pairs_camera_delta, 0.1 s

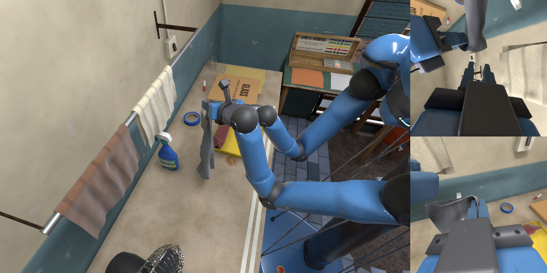R 32 -113 886, -82 -18 55, 48 -73 48, 6. L 13 -116 781, -42 -31 85, -91 13 -40, 23. Base. Camera 1845, -1 -66 -75

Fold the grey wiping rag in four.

R: position x=-1 y=-3 z=-8 rotation rx=+0.0 ry=-0.1 rz=+0.1 grip=-6 | L: position x=+4 y=+7 z=-13 grip=+6 | base forward=+0 left=+0 turn_left=+0.0
